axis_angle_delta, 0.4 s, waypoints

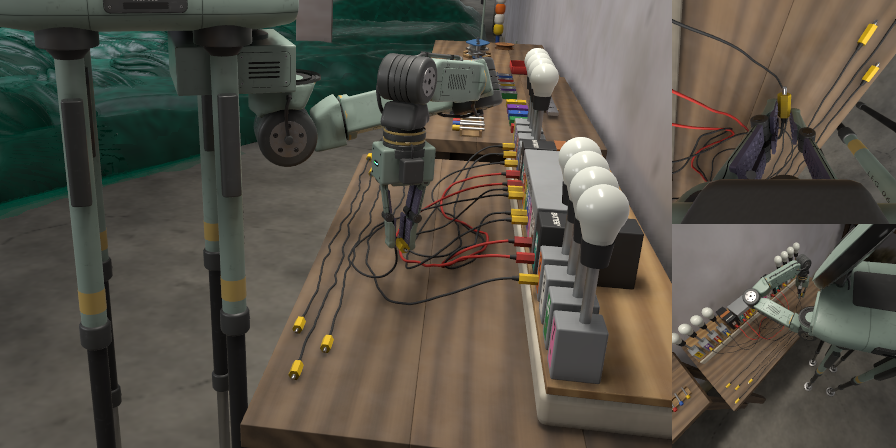R 341 -331 124, 0 0 -100, -100 -1 0, 14. Base. Camera -55 -1389 588, 25 90 -37, 97 -26 2

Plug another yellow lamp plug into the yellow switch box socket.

position: 9.7 9.2 0.4; rotation: 0.01 0.00 1.00 25.3; gripper: 0.0
base: 0.0 0.0 0.0
